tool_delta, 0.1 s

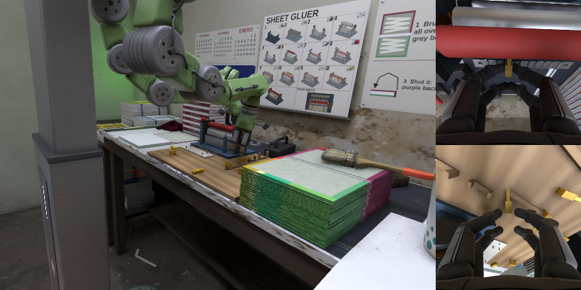R 94 271 996, -17 98 5, -27 0 -96, 19, tips 18 -17 146, 18 18 147, -18 18 147, -18 -18 147. L 106 232 1221, 23 94 23, -67 -2 75, 7, tips 18 11 146, 18 -11 146, -18 -6 144, -18 5 144. Base. Camera 1185, 1 25 97, 100 -5 0

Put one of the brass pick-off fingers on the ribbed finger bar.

R500500500500500500501t500500500i500500500m500500500r500500500 L502500504500500500493t500488494i500517492m500513494r500488495 B500500500
